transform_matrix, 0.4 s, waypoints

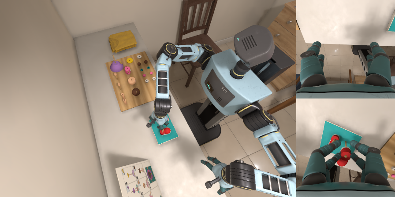R 495 22 136, 5 2 -100, 37 -93 0, 20, tips 19 -18 131, 19 18 131, -19 19 132, -19 -19 132. L 377 362 211, 0 0 -100, 0 -100 0, 112, tips 19 66 131, 19 -66 131, -19 -66 131, -19 66 131. Base. Camera 635 244 945, -16 -43 -89, -92 39 -2
right matrix: 0.929 0.366 0.049 0.495 0.365 -0.931 0.016 0.022 0.051 0.003 -0.999 0.136; gripper: 0.020; thumb: 0.019 -0.018 0.131; index: 0.019 0.018 0.131; middle: -0.019 0.019 0.132; ring: -0.019 -0.019 0.132
left matrix: 1.000 0.000 -0.001 0.377 0.000 -1.000 0.000 0.362 -0.001 0.000 -1.000 0.211; gripper: 0.112; thumb: 0.019 0.066 0.131; index: 0.019 -0.066 0.131; middle: -0.019 -0.066 0.131; ring: -0.019 0.066 0.131
base: 0.000 0.000 0.000

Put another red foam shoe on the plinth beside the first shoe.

right matrix: 0.929 0.366 0.049 0.494 0.366 -0.931 0.017 0.022 0.052 0.002 -0.999 0.070; thumb: 0.019 -0.018 0.132; index: 0.019 0.018 0.132; middle: -0.019 0.010 0.129; ring: -0.019 -0.010 0.129
left matrix: 1.000 0.000 -0.002 0.377 0.000 -1.000 0.001 0.362 -0.002 -0.001 -1.000 0.211
